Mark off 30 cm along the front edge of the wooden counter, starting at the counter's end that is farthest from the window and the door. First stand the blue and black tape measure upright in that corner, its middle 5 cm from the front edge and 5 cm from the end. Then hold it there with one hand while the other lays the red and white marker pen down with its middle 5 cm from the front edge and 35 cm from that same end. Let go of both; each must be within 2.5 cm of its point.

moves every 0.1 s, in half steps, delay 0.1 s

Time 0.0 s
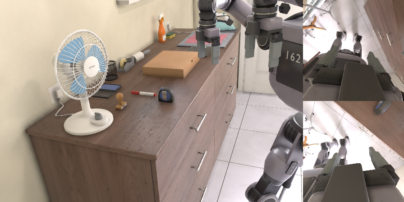C526 R547597533500600499464501593094e582551596 L575578463500600500463499593094e600533397

hold
R498500500
R494500504498504500500
R485502513498510502500
R475504522496518502500e507518510
R468508528494524502500e509524513
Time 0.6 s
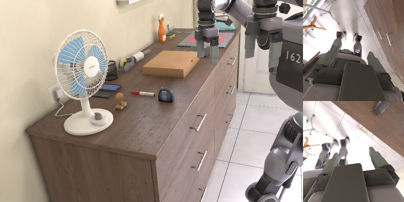C526 R546597535499600498467501594094e583553597 L575578463500600500463499593094e600533397

R460512533494530504500e507534516
R457518539494532502500e503544516
R453524541494534500500e501550516
R453530543494536500500e497550510
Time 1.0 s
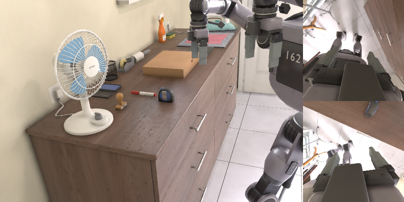C526 R538600542497600494487506599094e584560600 L575578463500600500463499593094e600533397

R453538541496536500500e492552507
R452544535498534498500e486552503
R454548529500532496500e476550498
R457548523504528496500e476546494
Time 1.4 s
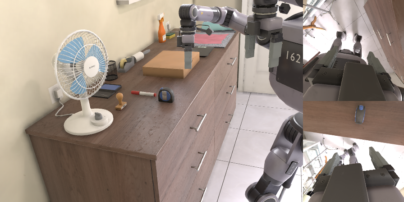C526 R528608550496600491514509599094e582572601 L575578463500600500463499593094e600533397

R461546517506524496500e473542490
R465544512506522496500e473534488 Le502498500
R468536508508518497500e475526488
R472528504508514499500e473518488
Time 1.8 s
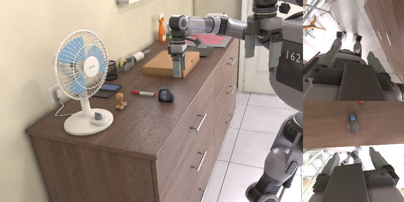C526 R518619555499600495534505594094e575582599 L575578463500600500463500593094e600533397

R480524501508510497500e481512491
R484516501506506500500
R492508501
R498504502500502500500
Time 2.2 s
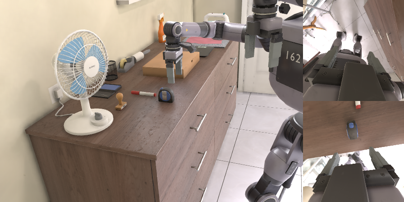C526 R514623555500600500540500592094e572584597 L575578463500600500463499593094e600533397

hold
R500500500
hold
R498500500
R492512505
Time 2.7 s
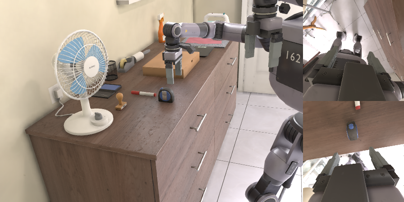C526 R514623555500600500541500591094e571584597 L575578463500600500463499593094e600533397

R485528509500500500493
R473546516500502500500
R463558521502502500490
R463566523502502500500
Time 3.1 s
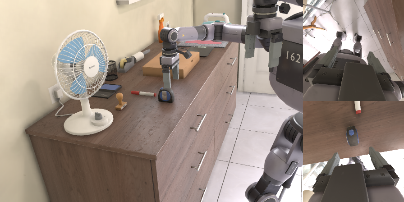C526 R510631558500600500542500591094e571585596 L575578463500600500463499593094e600533397

R467568520500502502489
R477558516500502502500
R488546507
R494532502
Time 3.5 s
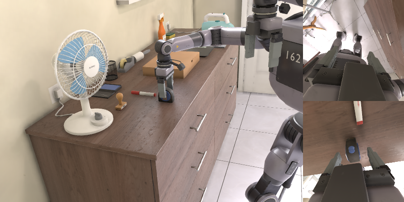C526 R503645562500600500543500590083e568590594 L575578463500600500463499593094e600533397

R498520502
R500510500
hold
hold
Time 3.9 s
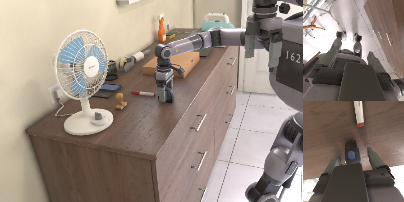C526 R503648562500600500543500590083e568591594 L575578463500600500463499593094e600533397

R500500500500500500460
R500500500500500500460
R500500500500500500460
R500500500500500500460
R500500500500500500460
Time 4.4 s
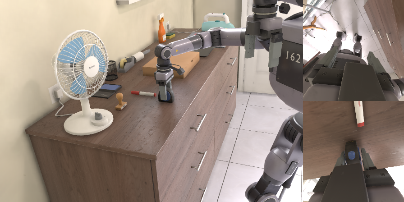C526 R503648562500600500543500590038e568591594 L575578463500600500463499593094e600533397

R500500500500500500462
hold
hold
R500480500
R500458496
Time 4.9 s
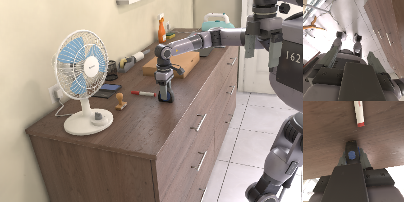C526 R503648562500600500543500590036e568591594 L575578463500600500463499593094e600533397

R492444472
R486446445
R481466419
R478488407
